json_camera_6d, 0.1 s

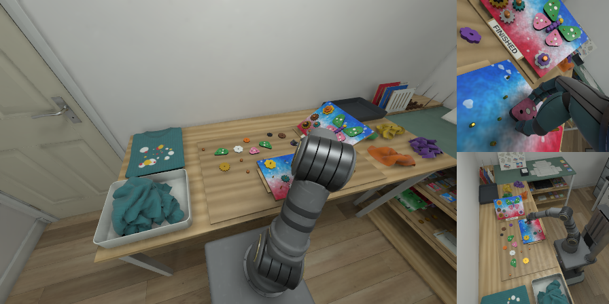R 398 61 729, 0 69 72, 93 -28 26, 40, tips 12 11 104, 18 64 106, 4 64 106. Base. Camera 622, 0 -69 -72
{"arm": {"position": [0.398, 0.061, 0.729], "rotation": [-0.378, -0.665, 0.643, 0.926, -0.275, 0.260], "gripper": 0.040, "thumb": [0.012, 0.011, 0.104], "index": [0.018, 0.064, 0.106], "middle": [0.004, 0.064, 0.106]}, "base": [0.000, 0.000, 0.000]}

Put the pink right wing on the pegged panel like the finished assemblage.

{"arm": {"position": [0.398, 0.065, 0.734], "rotation": [-0.378, -0.666, 0.643, 0.926, -0.275, 0.259], "gripper": 0.025, "thumb": [0.014, 0.032, 0.100], "index": [0.017, 0.050, 0.103], "middle": [0.005, 0.056, 0.104]}, "base": [0.000, 0.000, 0.000]}
